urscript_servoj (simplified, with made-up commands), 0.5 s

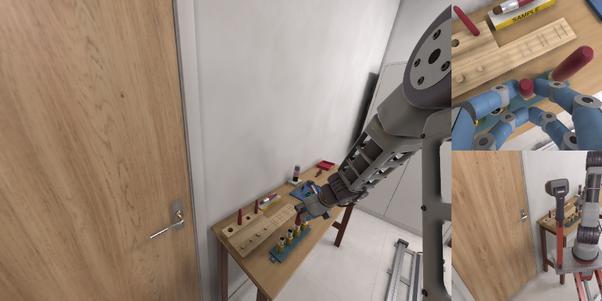R joints 22 24 123 66 19 -5, 791 -131 145, 48 13 -87, 22 -97 -2, 11, tips 18 -14 146, 18 13 146, -18 7 146, -18 -3 146. Torso joints 463. Base. Camera 279 191 617, 94 1 -34, 1 -100 0
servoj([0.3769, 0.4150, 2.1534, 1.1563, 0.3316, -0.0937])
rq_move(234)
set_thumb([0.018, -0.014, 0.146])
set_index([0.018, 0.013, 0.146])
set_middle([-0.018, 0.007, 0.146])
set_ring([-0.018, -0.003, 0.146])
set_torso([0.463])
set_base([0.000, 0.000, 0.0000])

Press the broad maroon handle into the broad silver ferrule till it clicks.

servoj([0.3748, 0.4449, 2.1567, 1.2322, 0.3187, -0.1731])
rq_move(255)
set_thumb([0.018, 0.021, 0.123])
set_index([0.018, -0.035, 0.109])
set_middle([-0.018, -0.041, 0.104])
set_ring([-0.018, 0.043, 0.103])
